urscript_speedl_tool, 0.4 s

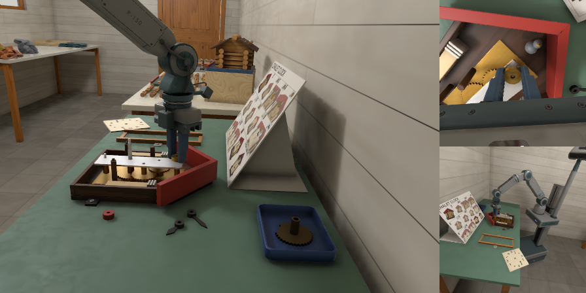R -87 296 730, 0 100 1, 76 1 -65, 24. Base. Camera 1186, 2 35 94, 100 -5 0

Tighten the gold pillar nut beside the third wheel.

speedl(in_tool([0.001, 0.000, 0.000, 0.00, 0.02, 0.00]), a=5)
rq_move(164)
set_base([0.000, 0.000, 0.000])
